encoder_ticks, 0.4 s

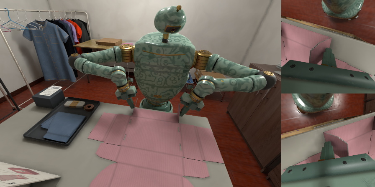R joints 101 60 -92 140 107 -78 102, 389 -143 794, 0 36 -93, 0 93 36, 0. L joints 101 59 -93 139 107 -79 102, 393 143 792, 0 -35 -94, 0 94 -35, 0. Torso joints 156. Base. Camera 967 -8 1266, -83 -13 -54, -17 98 4
3192,2730,999,3640,3262,1156,3207,0,3200,2722,990,3629,3265,1153,3204,0,156,0,0,2048

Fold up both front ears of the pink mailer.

3243,2553,933,3605,3258,1035,3407,0,3251,2547,925,3592,3264,1034,3399,0,156,0,0,2048
